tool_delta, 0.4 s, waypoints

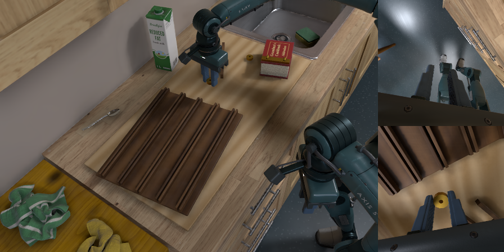R 1 781 851, 0 100 0, -75 0 66, 24. L 181 673 358, -1 100 0, 1 0 100, 24. Base. Camera 878, -6 76 65, 100 8 0

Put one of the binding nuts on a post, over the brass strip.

R500500472500500473490 L500500500 B500500500
